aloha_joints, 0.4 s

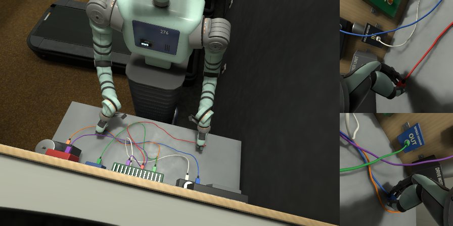R joints 4 14 -28 105 9 -102 70, 392 -216 31, -7 -30 -95, 97 -24 0, 11, tips 12 25 104, 20 48 106, 5 50 105. L joints -15 12 -2 117 16 -76 21, 341 336 32, 0 31 -95, -100 0 0, 11, tips 12 -26 104, 20 -49 105, 5 -50 105. Torso joints 405. Base. Camera 625 134 960, -42 -1 -91, -21 97 9
[-0.255, 0.216, -0.032, 2.037, 0.278, -1.330, 0.358, 0.14, 0.012, -0.026, 0.104, 0.020, -0.049, 0.105, 0.005, -0.050, 0.105, 0.078, 0.242, -0.487, 1.832, 0.154, -1.785, 1.216, 0.14, 0.012, 0.025, 0.104, 0.020, 0.048, 0.106, 0.005, 0.050, 0.105, 0.405, 0.000, 0.000, 0.000]

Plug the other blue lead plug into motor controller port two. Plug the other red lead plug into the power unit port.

[-0.255, 0.221, -0.034, 2.057, 0.293, -1.351, 0.349, 0.00, 0.014, -0.039, 0.100, 0.019, -0.042, 0.103, 0.005, -0.044, 0.102, 0.074, 0.245, -0.487, 1.862, 0.167, -1.799, 1.195, 0.00, 0.014, 0.039, 0.101, 0.019, 0.039, 0.103, 0.005, 0.044, 0.102, 0.405, 0.000, 0.000, 0.000]
